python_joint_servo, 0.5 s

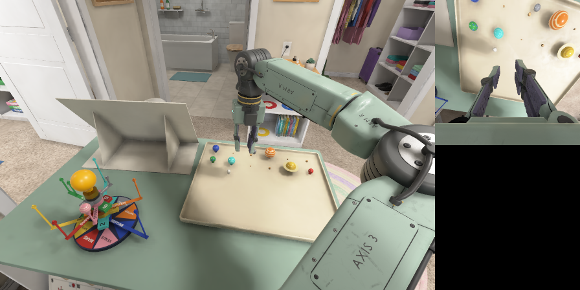R joints 62 112 -84 89 -68 96 30, 739 -127 146, -1 1 -100, 0 -100 -1, 30. Torso joints 539. Base. Camera 242 -6 532, 79 -6 -61, -7 -100 0
arm.servo_j([1.077, 1.947, -1.471, 1.556, -1.181, 1.675, 0.522])
arm.gripper.move(0.030)
torso.move(0.539)
base.move(0.000, 0.000, 0.000)

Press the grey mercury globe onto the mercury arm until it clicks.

arm.servo_j([0.862, 1.895, -1.663, 1.101, -1.243, 1.639, 0.882])
